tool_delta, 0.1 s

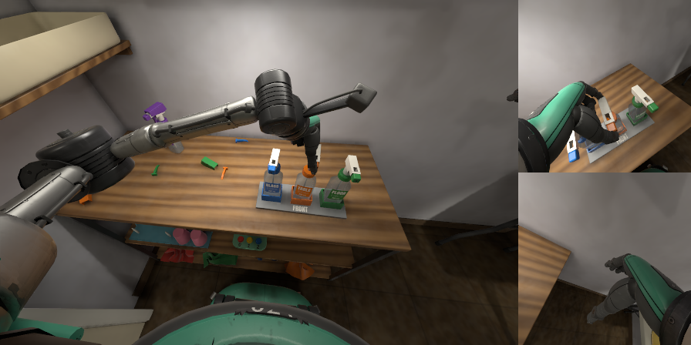R 543 195 307, 0 100 0, 28 0 96, 96, tips 15 -12 123, 21 106 124, 4 106 125, -13 107 122, -28 104 102. L 131 301 292, 35 93 -11, -28 0 -96, 51, tips 15 -3 125, 15 -92 127, 6 -45 63, -10 -43 55, -22 -42 51. Base. Camera 546, -1 78 62, 100 1 0

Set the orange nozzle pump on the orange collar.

R500500500t500500500 L498500504500501500485t501484500i500513501m500500500r500500500l500500500 B500500500
